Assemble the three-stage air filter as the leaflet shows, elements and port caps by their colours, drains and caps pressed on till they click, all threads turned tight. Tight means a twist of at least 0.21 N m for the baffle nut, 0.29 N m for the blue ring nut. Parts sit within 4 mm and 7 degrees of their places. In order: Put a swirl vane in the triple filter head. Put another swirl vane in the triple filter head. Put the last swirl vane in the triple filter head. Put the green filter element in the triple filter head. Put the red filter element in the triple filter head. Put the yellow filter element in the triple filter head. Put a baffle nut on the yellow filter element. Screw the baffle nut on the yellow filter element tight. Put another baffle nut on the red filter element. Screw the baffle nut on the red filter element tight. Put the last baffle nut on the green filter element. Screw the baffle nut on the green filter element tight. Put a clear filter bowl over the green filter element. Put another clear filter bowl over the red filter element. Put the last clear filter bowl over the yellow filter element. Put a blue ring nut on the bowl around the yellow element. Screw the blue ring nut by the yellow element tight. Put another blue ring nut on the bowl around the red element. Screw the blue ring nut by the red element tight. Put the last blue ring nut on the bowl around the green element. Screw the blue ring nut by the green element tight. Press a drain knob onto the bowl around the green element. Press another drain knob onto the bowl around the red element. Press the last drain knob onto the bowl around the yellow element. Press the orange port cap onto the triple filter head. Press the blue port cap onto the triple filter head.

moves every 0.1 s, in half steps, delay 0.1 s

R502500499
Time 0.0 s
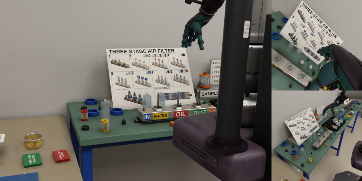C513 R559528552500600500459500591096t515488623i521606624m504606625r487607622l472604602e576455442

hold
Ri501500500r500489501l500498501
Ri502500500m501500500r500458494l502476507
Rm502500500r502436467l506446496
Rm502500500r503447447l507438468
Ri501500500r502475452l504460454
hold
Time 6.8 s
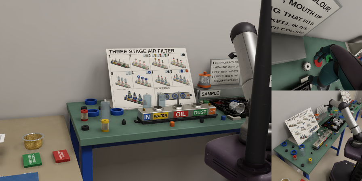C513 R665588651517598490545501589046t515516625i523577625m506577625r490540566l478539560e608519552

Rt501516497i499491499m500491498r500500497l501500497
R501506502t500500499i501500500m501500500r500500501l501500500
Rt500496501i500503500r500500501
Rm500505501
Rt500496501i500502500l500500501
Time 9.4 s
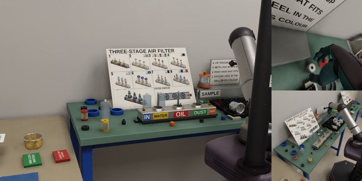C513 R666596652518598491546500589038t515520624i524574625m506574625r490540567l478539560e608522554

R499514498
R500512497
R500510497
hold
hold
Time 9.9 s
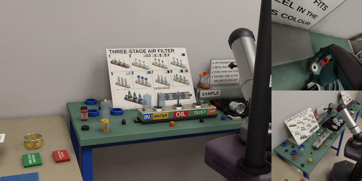C513 R666599652518598491546500589038t515520624i524574625m506573625r490540567l478539560e608523555

hold
hold
R500498497500502500500t500505500i500495500m500495500
R499498498500506500500
Rt500505500i500495500m500495500
R499498498500506500500t500505500i500495500m500495500
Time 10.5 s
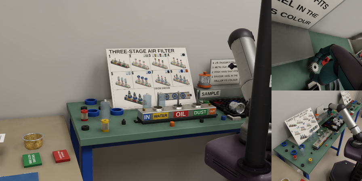C513 R666599652518598490548500588029t515524625i524569625m506568625r490540567l478539560e607523555

Rt500502500i500495500m500495500
R500498497500504500500i500499500m500499500
Rt500508498i499498499m500498499r500500498l501500499
Rt501516496i499496499m500496498r500500497l501500497
Rt502519495i499493498m500493497
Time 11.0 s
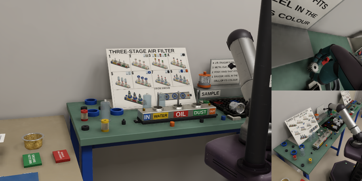C513 R666599652517598490550500587026t515526624i523568625m506567625r490540565l479539559e607524556

Rt502517496i499492498m500492497r500500497l501500497
R499494498t501517495i499490497m500490496r500500497l501500497
R498480497
R492460493m500491497r500500497l500500498
R473434478r500500497l500500498
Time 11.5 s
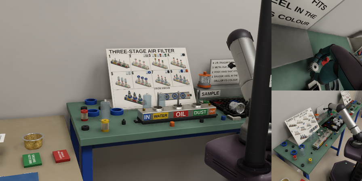C513 R666597651517598490550500587025t515527624i524567625m506567625r490540561l479539555e606523555

R447418458
R416418434r500501497l500501498
R391428418500498500500
R375446404e413426398
R368460398e414434392
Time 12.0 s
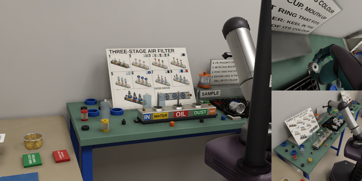C513 R650583640518598491549499587025t515527624i524567625m506567625r490541557l479540552e595509541

R364470393t502517495r499501499l500501499e420442387
R364476393498500501500e432448383
R362478394e443456380
R362480394r500502499l500501499e455462380
R362480394498498501500e467466379
